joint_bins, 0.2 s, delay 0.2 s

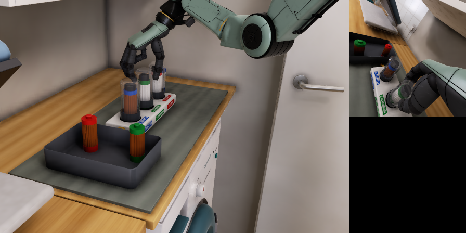R joints 14 34 71 35 -93 -68, 706 -34 149, 0 0 -100, 50 87 0, 49, tips 19 20 149, 31 89 150, 8 89 150, -14 51 69. Torso joints 825. Camera -35 692 474, 59 -70 -41, -75 -66 4

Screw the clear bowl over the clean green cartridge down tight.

120 114 151 98 145 188 77 128 126 128 128 128 128 128 128 128 128 128 130 128
